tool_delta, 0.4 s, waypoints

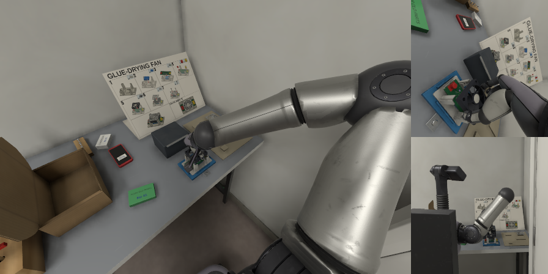R -33 437 368, 20 97 16, -67 2 74, 36, tips 12 10 105, 12 79 107, 5 38 53, -9 37 47. Base. Head -27 44. Camera 513, 0 70 72, 100 0 0

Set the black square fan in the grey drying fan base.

R503501508499507500485t500508499i500493501m500500500r500500500 B500500500
